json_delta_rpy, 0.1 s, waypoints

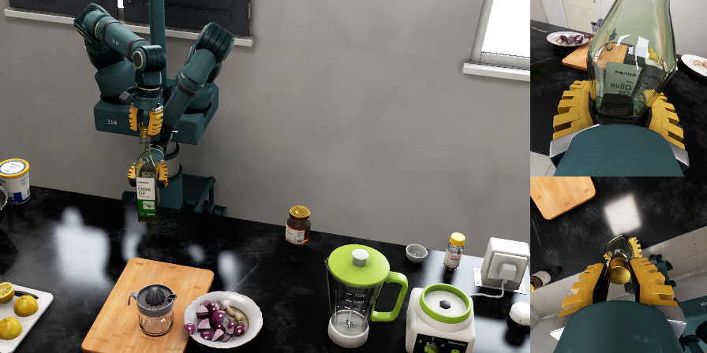R 605 166 306, 19 -4 -98, -22 -98 0, 26. L 611 165 133, 96 15 -24, 15 -99 0, 59. Camera 2154 764 1245, -82 -14 -55, -20 98 5

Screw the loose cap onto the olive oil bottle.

{"right": {"position": {"x": 4.1, "y": -0.3, "z": -2.5}, "rotation": {"roll": 0.5, "pitch": 2.9, "yaw": 0.0}, "grip": 0.04}, "left": {"position": {"x": -0.1, "y": 0.0, "z": 0.1}, "rotation": {"roll": 0.1, "pitch": 0.1, "yaw": -0.1}, "grip": 0.56}}
